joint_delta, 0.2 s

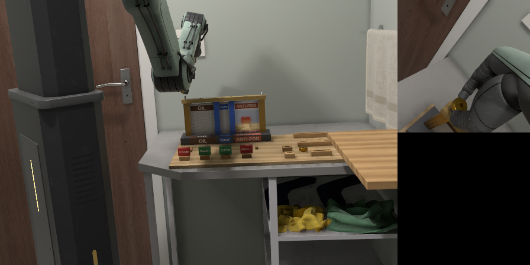R joints -44 33 86 16 -85 -24, 511 519 218, 0 0 -100, 32 95 0, 10, tips 20 35 148, 21 74 151, 8 53 76, -13 51 68. Torso joints 721. Base. Camera -390 -937 444, 53 82 -23, 83 -56 -7

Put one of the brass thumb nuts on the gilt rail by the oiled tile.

R500499499500502499490t501512497i502486496m500499501r500500500 B500500500
